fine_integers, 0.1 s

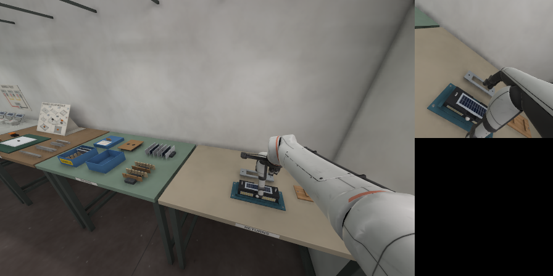R 562 -1 104, 3 0 -100, 99 -14 3, 136, tips 22 -15 175, 34 146 178, 9 145 178, -14 57 94, -30 55 84. Base. Camera 31 171 576, 88 14 -45, 15 -99 0
56248,-113,10432,23576,20406,307,13630,2172,-1532,17533,3354,14564,17803,875,14458,17792,-1385,5710,9391,-2994,5532,8439,0,0,0

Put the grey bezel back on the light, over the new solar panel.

56243,-111,10436,23579,20405,309,13630,2175,-1585,17557,3402,14901,17682,924,14953,17799,-1390,5720,9374,-2957,5525,8425,-1,-2,0
